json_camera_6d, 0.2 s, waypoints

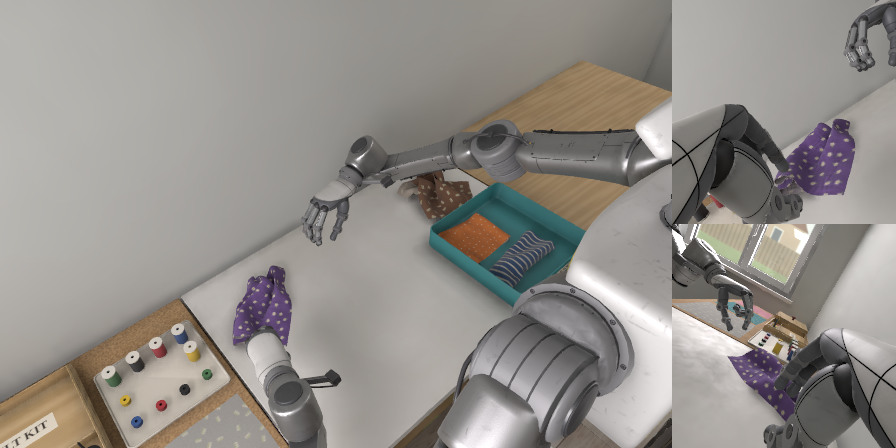R -25 33 1228, -17 92 35, -73 12 -67, 39, tips 14 23 134, 25 78 136, 6 79 135, -11 80 132. L -138 263 1047, -15 26 95, 50 85 -16, 15, tips 15 -29 134, 16 -74 135, 7 -47 80, -11 -43 71. Base. Camera 1783, -5 -71 -70
{"right": {"position": [-0.025, 0.033, 1.228], "rotation": [0.658, 0.370, -0.656, -0.733, 0.115, -0.670], "gripper": 0.039, "thumb": [0.014, 0.023, 0.134], "index": [0.025, 0.078, 0.136], "middle": [0.006, 0.079, 0.135], "ring": [-0.011, 0.080, 0.132]}, "left": {"position": [-0.138, 0.263, 1.047], "rotation": [0.856, -0.449, 0.257, 0.496, 0.854, -0.159], "gripper": 0.015, "thumb": [0.015, -0.029, 0.134], "index": [0.016, -0.074, 0.135], "middle": [0.007, -0.047, 0.080], "ring": [-0.011, -0.043, 0.071]}, "base": [0.000, 0.000, 0.000]}

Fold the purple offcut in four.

{"right": {"position": [-0.025, 0.033, 1.228], "rotation": [0.658, 0.370, -0.656, -0.733, 0.115, -0.670], "gripper": 0.040, "thumb": [0.014, 0.023, 0.134], "index": [0.025, 0.078, 0.135], "middle": [0.006, 0.079, 0.135], "ring": [-0.011, 0.079, 0.132]}, "left": {"position": [-0.164, 0.269, 1.053], "rotation": [0.905, -0.368, 0.212, 0.400, 0.906, -0.136], "gripper": 0.017, "thumb": [0.015, -0.028, 0.134], "index": [0.016, -0.074, 0.135], "middle": [0.007, -0.047, 0.081], "ring": [-0.011, -0.043, 0.071]}, "base": [0.000, 0.000, 0.000]}
